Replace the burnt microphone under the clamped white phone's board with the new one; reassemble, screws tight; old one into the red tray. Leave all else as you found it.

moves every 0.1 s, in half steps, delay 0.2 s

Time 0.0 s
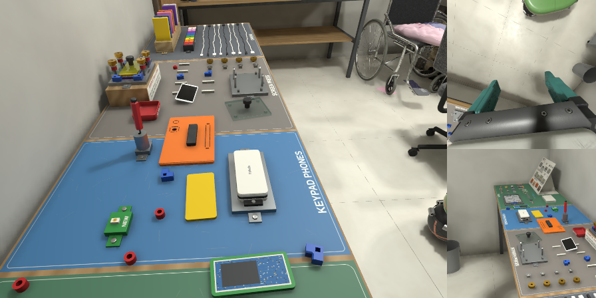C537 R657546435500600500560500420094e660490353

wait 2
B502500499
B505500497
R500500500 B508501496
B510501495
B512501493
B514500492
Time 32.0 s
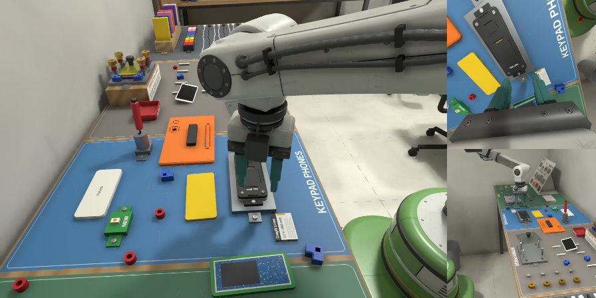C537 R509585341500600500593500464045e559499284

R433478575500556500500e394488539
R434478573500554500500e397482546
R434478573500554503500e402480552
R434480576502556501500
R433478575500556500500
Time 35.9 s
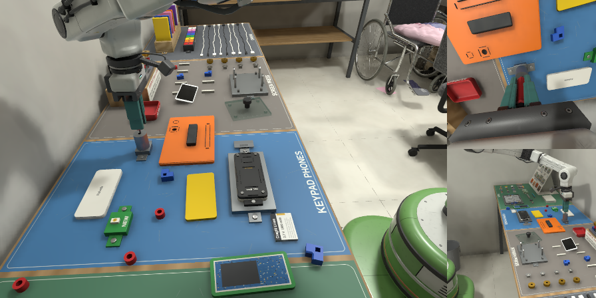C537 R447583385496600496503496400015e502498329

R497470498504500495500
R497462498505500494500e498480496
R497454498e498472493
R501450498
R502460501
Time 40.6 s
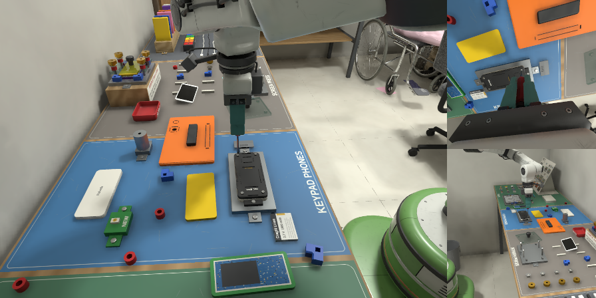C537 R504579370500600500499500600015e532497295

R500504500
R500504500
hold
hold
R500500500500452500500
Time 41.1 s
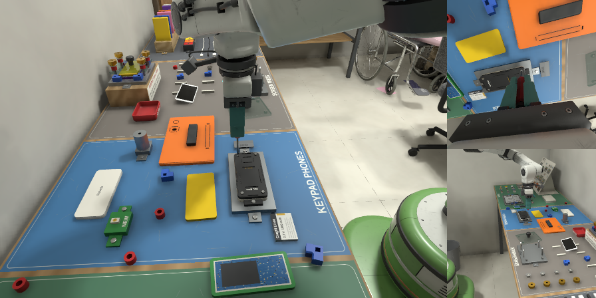C537 R504580370500600500500500600015e532498296

R500500500500402500500
R500500500500380500500
R500500500500378500500
R500500500500378500500
R500500500500378500500
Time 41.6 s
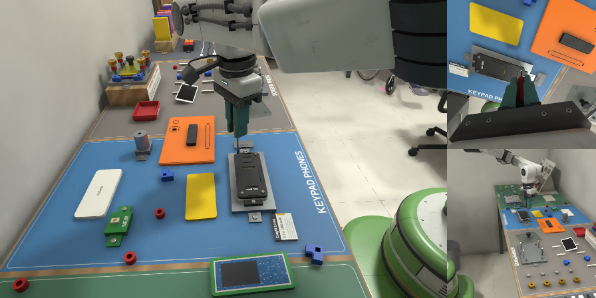C537 R504580370500600500430500571015e538509296

R502500501500378500500
R502500501500378500500
R502500501500378500500
R500500500500380500500
R500500500500380500500
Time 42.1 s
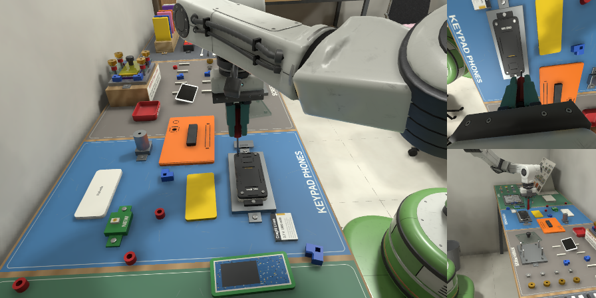C537 R505580370500600500405500469015e548525300

R502500501500378500500
R500500503499378502500
R500500503500378500500
R500500500500378500500
R500500500500380500500e533552554
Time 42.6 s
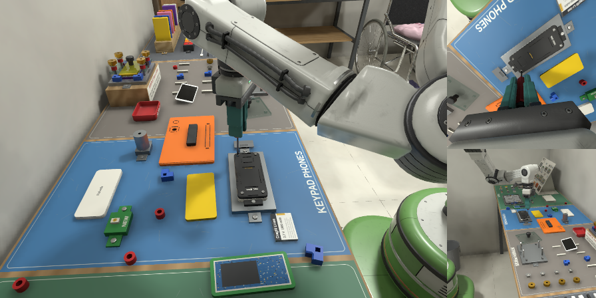C537 R505580370500600500484500401015e558543311

R500500500500380500500e518526530
R499500502500378500500e504508508
R499500502500378500500e500500500
R499500502499380502500e498500499
R500500500499378502500e501500498
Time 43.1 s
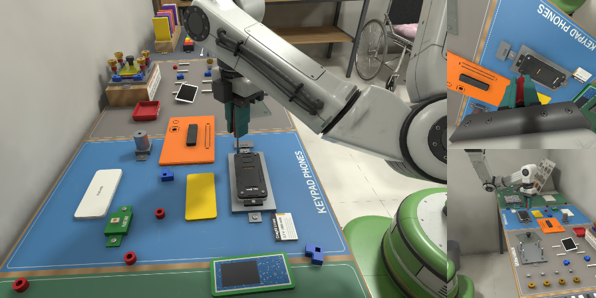C537 R505580370501600500581500441015e562550318

R500498500500386500500e500498497
R500488500500428500500e489488487
R500478500500472500500e480480480
R500482500e485484484
hold
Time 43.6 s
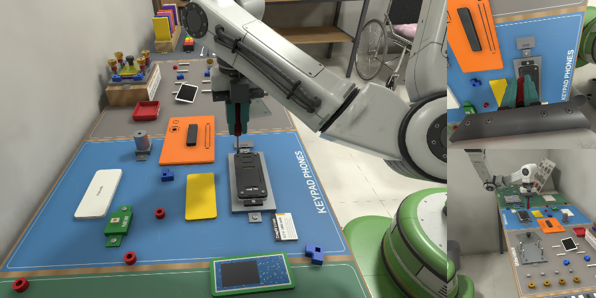C537 R505578370500600500599500513015e560548316

hold
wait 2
R500500500500548500500
R502500501500596500500
R501500498500618500500e465432442
R500500500500618500500
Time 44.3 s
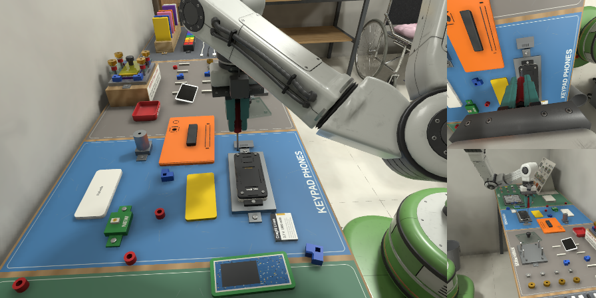C537 R504577370500600500600500490015e557542311

R500500500500620500500
R502500501503620500500e467432461
R501500498501620498500
R501502498500618500500
R500502500500618500500
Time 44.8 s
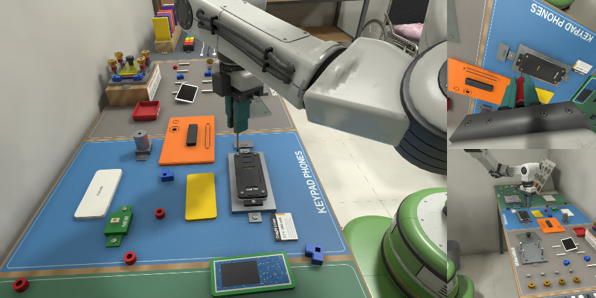C537 R505577370500600500538500408015e547524299

R500500500500620500500
R498500499500620500500e463434486
R500500500500620500500
R500500500500620500500
R500500500500620500500
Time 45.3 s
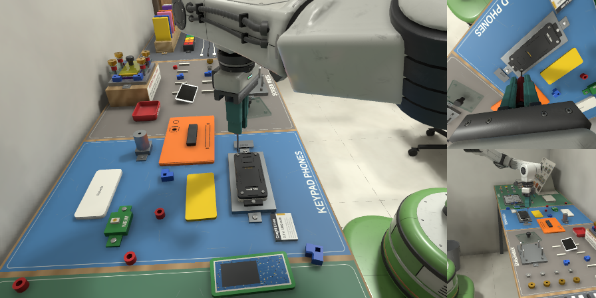C537 R505578370500600500437500423015e538508295

R500500500501620498500
R500500500501620498500e468440504
R500500500500618500500
R498500499500618500500
R500502500500618500500e485478507
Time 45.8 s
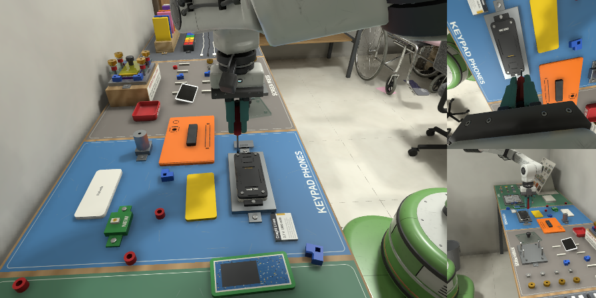C537 R504578370500600500402500520015e530493296

R500502500500616500500e494490501
R502500501502614501500e503502500
R499500502500610500500e496496502
R499504502500576500500
R500508500500534500500
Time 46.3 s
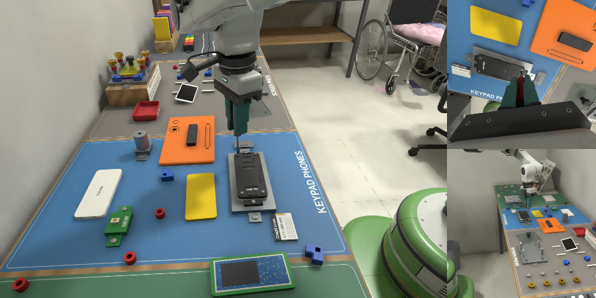C537 R505579370500600500468500595015e528490297

R500508500
hold
R500504500
hold
hold
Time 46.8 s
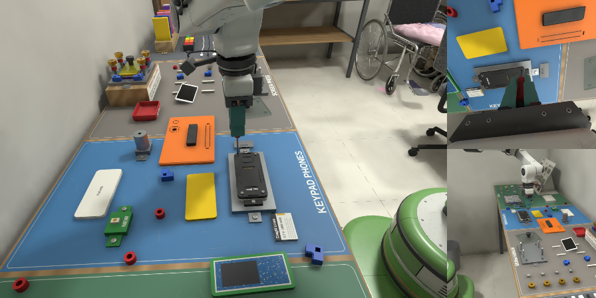C537 R504580370500600500492500600015e527489297

R500504500500450500500
R500504500500402500500
R500504500500380500500
R500504500502376501500
R500504500502376501500
R500504500502376501500
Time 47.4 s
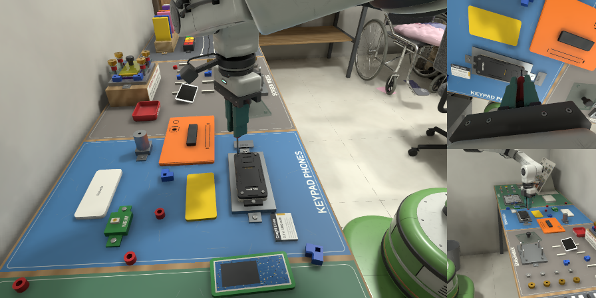C537 R504580370500600500433501574015e533499295

R500504500500376500500
R500504500500376500500
R500504500500376500500e537562510
R500504500502376501500
R500504500502376501500
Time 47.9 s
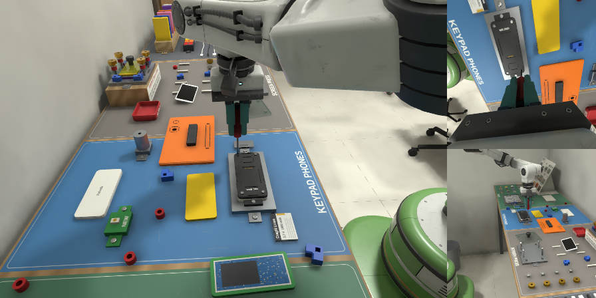C537 R505579370500600499403500475015e542515297

R500504500500376500500
R500504500500376500500
R500504500502376501500
R500504500502376501500
R500504500500376500500e539568546
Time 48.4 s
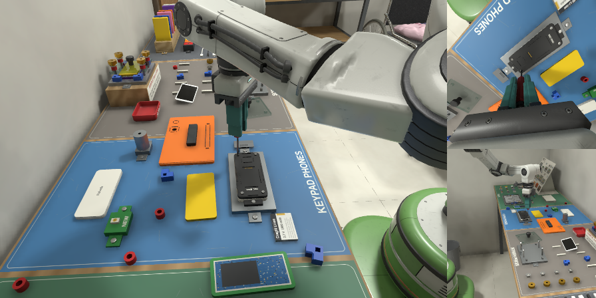C537 R505579370500600500478500402015e553533303

R499504502500376500500
R500504500500376500500
R500504500502376501500e534552552
R500504500502374501500e519526529
R500504500500374500500e506508509
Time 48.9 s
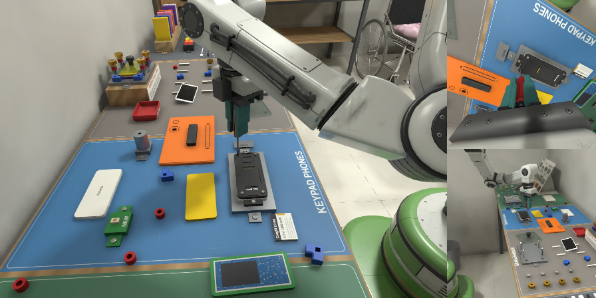C537 R505579370500600500577500436015e562549316

R499502502500384500500e502500501
R500498500500426500500e496494495
R500492500500478500500
R500490500500540500500e478468466
R500494500500590500500e467444446
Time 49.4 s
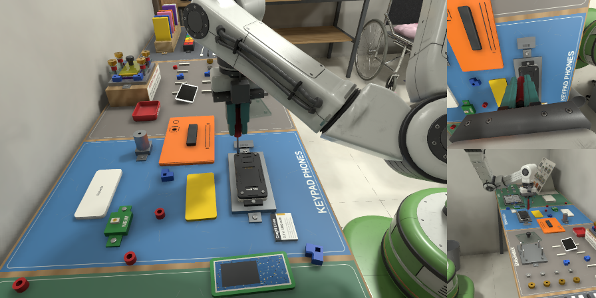C537 R505579370500600500598500517015e561549317

R501500498500614500500
R503500500501620498500
R501500498501620498500e463432453
R500498500500620500500
R500498500500618500500
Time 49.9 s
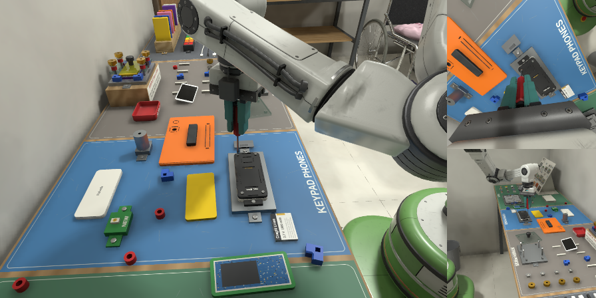C537 R505578370500600500578500437015e552533303

R500500500500618500500
R498500499501620498500e466434475
R500500500501620498500
R500498500500620500500e465434484
R501498498500620500500
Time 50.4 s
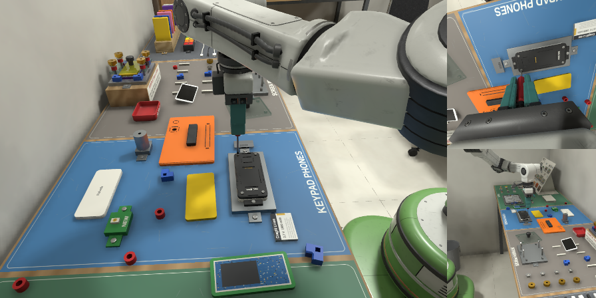C537 R505578370500600500481500402015e543516297

R500498500500620500500
R500500500501618498500e468442496
R500500500500618500500
R500500500502620501500
R500500500502620501500
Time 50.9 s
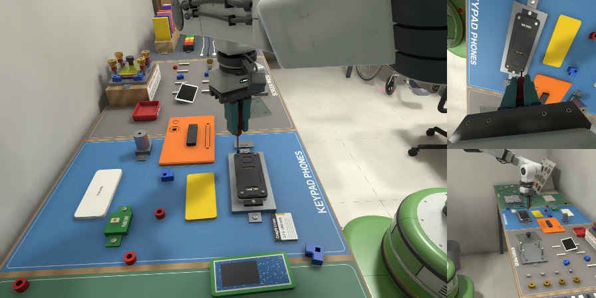C537 R505578370500600500405500470015e534500295

R498498499500620500500e467444511
R500498500500618500500e481466506
R499498502500616500500e489484505
R500500500500614500500e502506501
R500500500500610500500
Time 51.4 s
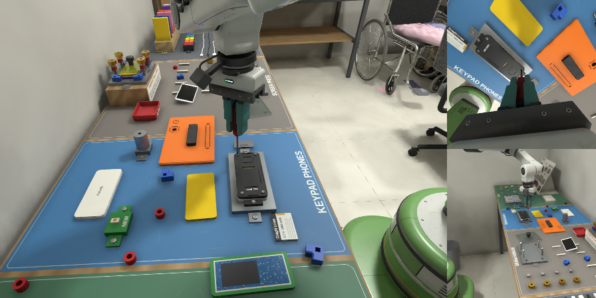C537 R505579370500600500428500570015e528490296

R500504500500576500500e493490502
R500508500500534500500
R502508501
hold
hold
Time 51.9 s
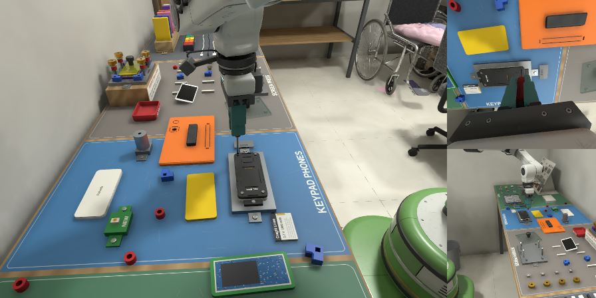C537 R504579370500600500486500599015e527489297

hold
R500504500500452500500
R500504500500402500500
R500504500500380500500
R500504500500378500500
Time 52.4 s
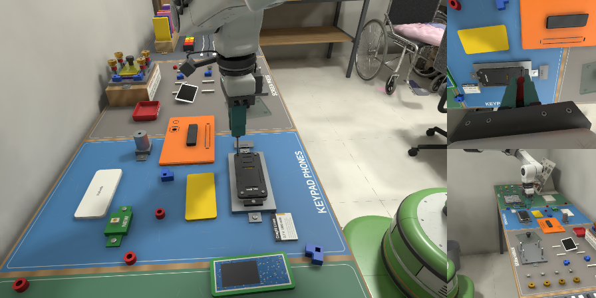C537 R504579370500600500465500594015e529493296

R500504500500378500500
R500504500502378501500
R500504500502378501500
R500504500502376501500
R500504500500376500500
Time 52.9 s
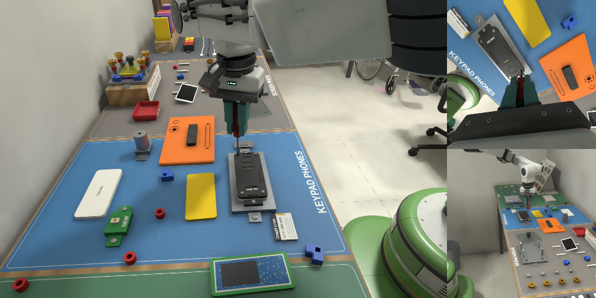C537 R504579370500600500401500514015e538508295

R500504500500378500500
R500504500500378500500
R500504500502378501500
R500504500502378501500e542566528
R500504500502376501500
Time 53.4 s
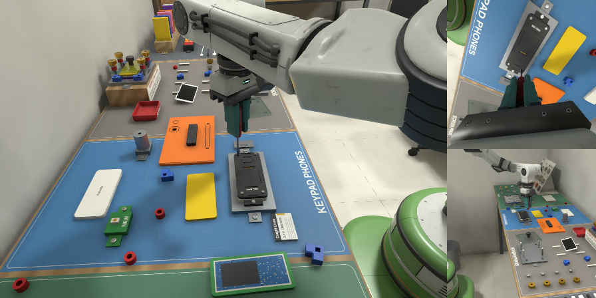C537 R505579370500600500441500419015e548525300

R500504500500376500500
R500504500500378500500
R500504500500378500500
R500504500500376500500e539566558
R500504500500376500500e532552551
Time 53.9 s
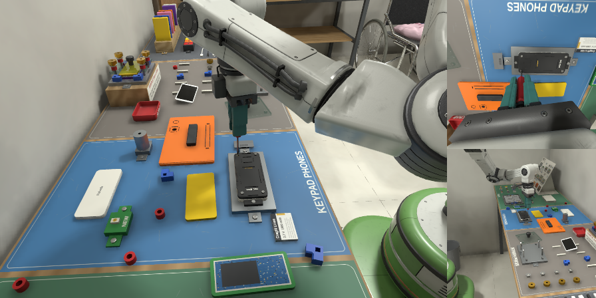C537 R505579370500600500544500410015e558543311

R500504500502378501500e519530531
R500504500502378501500e509510511
R500502500500384500500e502502501
R499498502500424500500e495494496
R500492500500478500500
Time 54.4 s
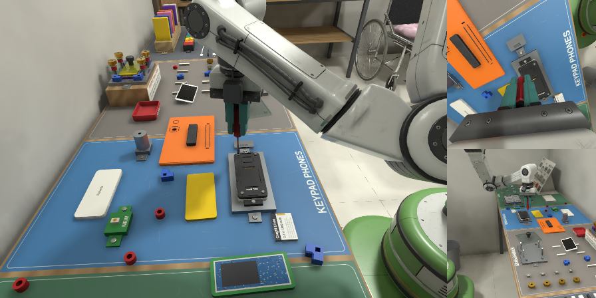C537 R505579370500600500600500496015e562550317

R500492500500542500500e478466466
R500494500500590500500e467444446
R501498498500614500500
R503500500501618498500
R501500498501620498500
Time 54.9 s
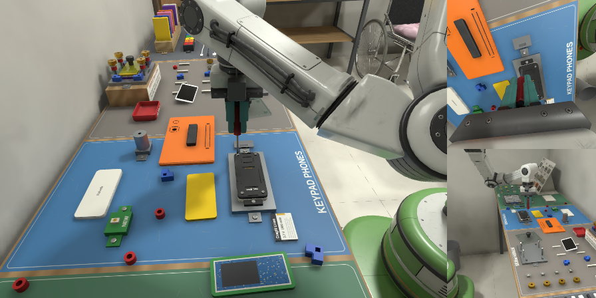C537 R505578370500600500597500475015e556540308

R500498500500620500500e461430459
R500498500500618500500
R500500500500618500500
R500500500500620500500
R500500500500620500500e465434480
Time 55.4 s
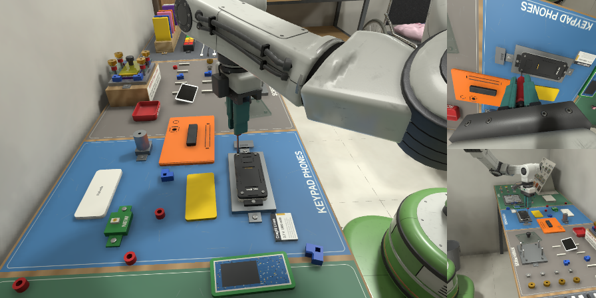C537 R505578370500600499524499403015e546522299

R500498500501620498500
R500498497501620498500
R500500500500620500500
R500500500500620500500e465438497
R500500500500620500500
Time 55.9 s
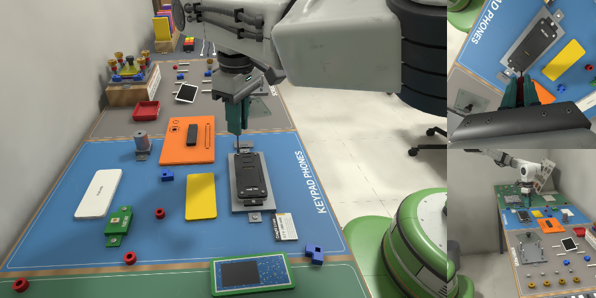C537 R505578370500600500426500433015e537506295

R498498499500618500500
R500498500500618500500
R499498502500620500500
R500500500501618498500e484472505
R500500500501616498500e490482503
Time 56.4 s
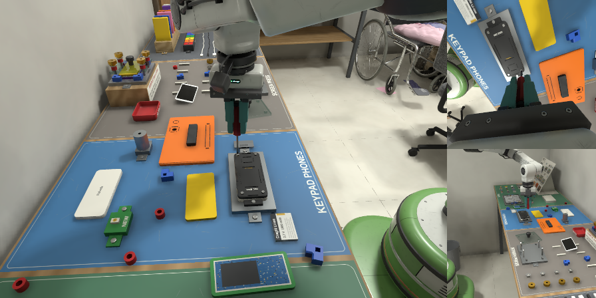C537 R505578370500600499406500534015e529492296

R500500500500614500500e502502497
R500498500502610501500
R500504500500576500500
R500508500500534500500
R500508503
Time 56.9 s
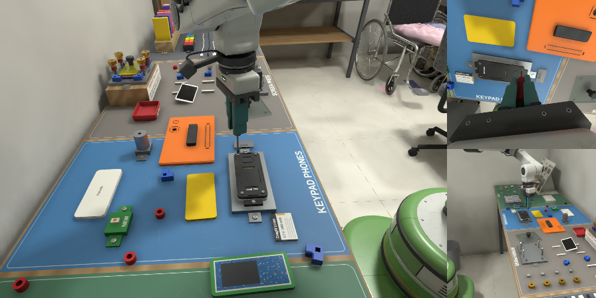C537 R504578370500600500478500598015e527488297

hold
R500504500
hold
hold
R500504500500454500500
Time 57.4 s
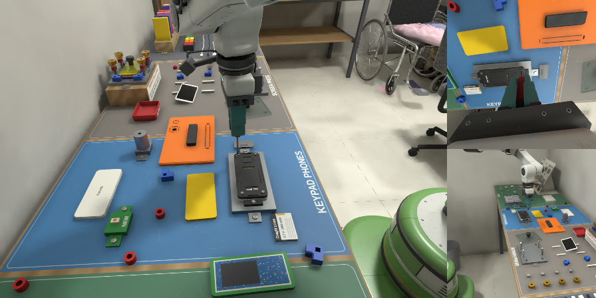C537 R504579370500600500486500599015e527489297

R500504500500408500500
R500504500500386500500
R500504500500382500500
R500504500500382500500
R500504500502382501500
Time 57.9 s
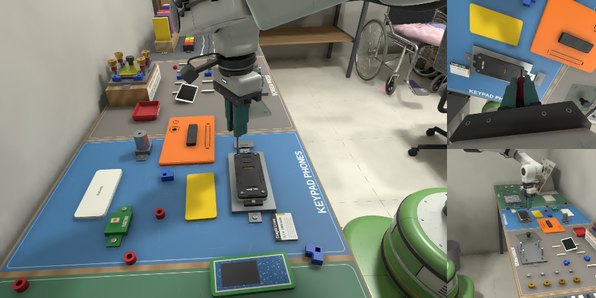C537 R504579370501600500431500573015e532498296

R500504500502382501500
R500504500500382500500
R500504500500382500500
R500504500500382500500
R500504500502384501500
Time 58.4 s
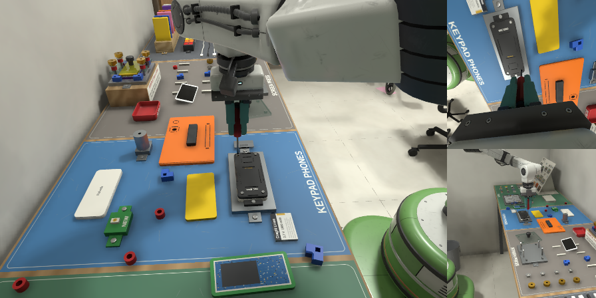C537 R504579370500600500403500478015e541513296

R502502501500390500500
R500498500500428500500
R500492500500478500500
R500492500500538500500
R500494500500584500500
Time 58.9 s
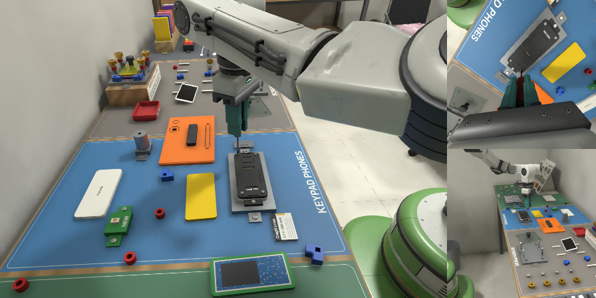C537 R505579370500600500450500414015e548524299

R500498500500604500500
R500498500502608501500
R500500500502610501500
R500500500500612500500
R500500500500610500500
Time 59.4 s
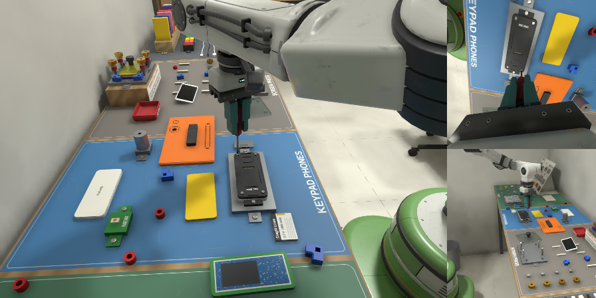C537 R504578370500600500403500474015e540511295

R500500500500610500500
R499498502500610500500
R499498502500610500500
R500500500500610500500
R500500500500610500500e471446506
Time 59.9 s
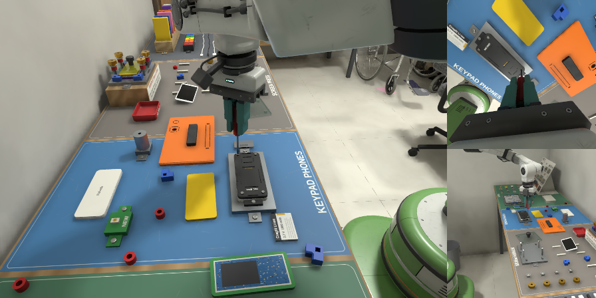C537 R504578370500600500426500567015e532497295

R500500500500610500500e482466504
R502498501500610500500e492486504
R502500501500610500500e500500500
R500500500500604500500e500500500
R500504500500566500500
